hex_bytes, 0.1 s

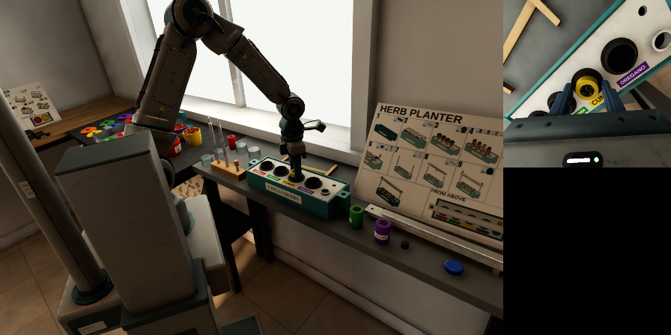R 69 533 861, 0 100 1, 13 0 -99, 46. Base. Camera 624, -7 50 86, 99 14 0

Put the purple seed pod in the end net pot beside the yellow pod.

7FC80D798800800800950800800800
